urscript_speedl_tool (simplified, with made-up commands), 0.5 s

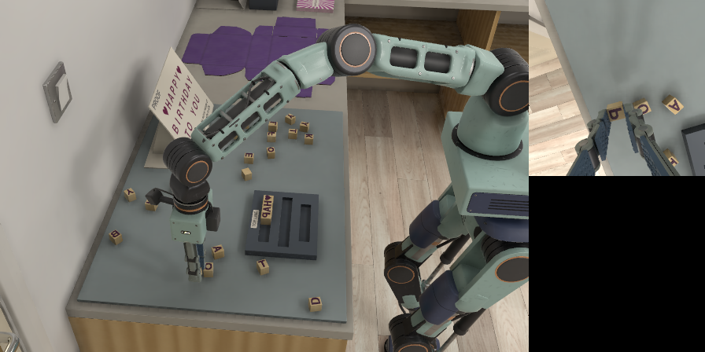R -131 917 773, -1 100 0, 15 0 99, 23. Base. Camera 1793, 1 65 76, 100 -1 0

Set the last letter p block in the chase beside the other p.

speedl(in_tool([-0.113, 0.183, -0.051, 0.00, 0.00, 1.55]), a=5)
rq_move(229)
set_base([0.000, 0.000, 0.000])
